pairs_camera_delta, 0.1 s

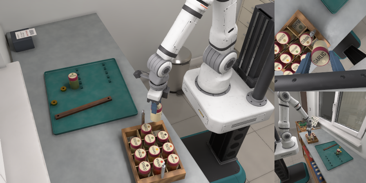R 78 60 1191, 0 69 72, 36 -67 65, 44. Base. Camera 1071, 0 -70 -71

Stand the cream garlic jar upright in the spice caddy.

position x=+12 y=+14 z=-15 rotation rx=-0.5 ry=+3.5 rz=+3.6 grip=-9 | base forward=+0 left=+0 turn_left=+0.0
